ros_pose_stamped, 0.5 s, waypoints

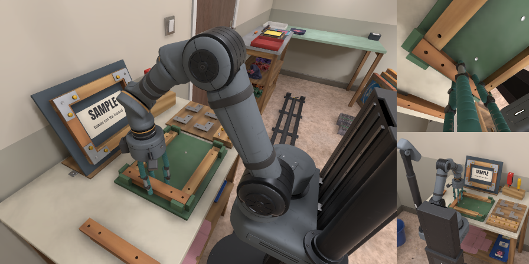R 409 150 26, -12 -1 -99, 0 -100 1, 52. Base. Camera 124 487 582, 32 -72 -62, -89 -46 7
pose: {position: {x: 0.4088, y: 0.1498, z: 0.0261}, orientation: {x: 0.998, y: 0.000, z: -0.060, w: 0.003}}
gripper: {position: 0.0517}
base: {forward: 0.0000, left: 0.0000, turn_left: 0.000}

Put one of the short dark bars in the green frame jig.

pose: {position: {x: 0.4088, y: 0.1498, z: 0.0200}, orientation: {x: 0.998, y: 0.000, z: -0.060, w: 0.003}}
gripper: {position: 0.0461}
